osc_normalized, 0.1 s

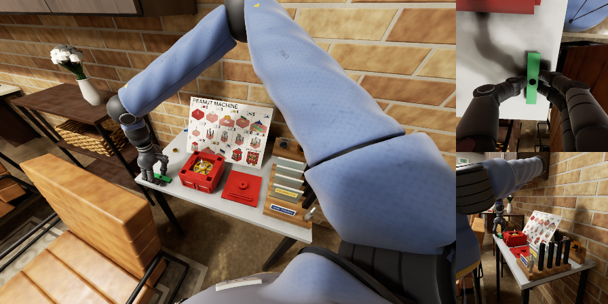R 656 134 -5, 0 0 -100, -78 63 0, 17, tips 0 -19 176, 15 20 178, -15 20 178. Base. Head -19 43. Camera 135 -28 575, 68 -23 -69, -32 -95 0

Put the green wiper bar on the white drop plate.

[0.000, -0.002, 0.011, 0.000, 0.000, 0.000, 0.98, 0.000, 0.000, 0.000, 0.000, 0.000, 0.000, 0.000, 0.000, -0.006, 0.000, 0.000, 0.000, 0.000, 0.000]
